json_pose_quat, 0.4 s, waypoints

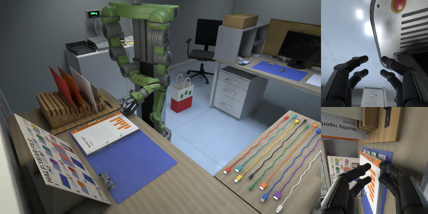R 481 183 902, 83 -36 -42, -43 6 -90, 17, tips 18 -15 146, 18 18 146, -18 17 147, -18 -16 147. L 42 226 404, -33 11 -94, -26 -97 -2, 29, tips 18 23 146, 18 -22 147, -18 -22 147, -18 22 147. Base. Camera 1228 860 1576, -73 -41 -55, -49 87 1
{"right": {"position": [0.481, 0.183, 0.902], "rotation": [0.267, -0.504, 0.675, -0.467], "gripper": 0.017, "thumb": [0.018, -0.015, 0.146], "index": [0.018, 0.018, 0.146], "middle": [-0.018, 0.017, 0.147], "ring": [-0.018, -0.016, 0.147]}, "left": {"position": [0.042, 0.226, 0.404], "rotation": [0.031, -0.976, 0.126, 0.175], "gripper": 0.029, "thumb": [0.018, 0.023, 0.146], "index": [0.018, -0.022, 0.147], "middle": [-0.018, -0.022, 0.147], "ring": [-0.018, 0.022, 0.147]}, "base": [0.000, 0.000, 0.000]}

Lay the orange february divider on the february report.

{"right": {"position": [0.468, 0.189, 0.906], "gripper": 0.014, "index": [0.018, 0.016, 0.146], "middle": [-0.018, 0.016, 0.147], "ring": [-0.018, -0.015, 0.147]}, "left": {"rotation": [0.032, -0.976, 0.125, 0.175], "thumb": [0.018, 0.023, 0.147], "index": [0.018, -0.023, 0.147], "middle": [-0.018, -0.023, 0.147], "ring": [-0.018, 0.023, 0.147]}}
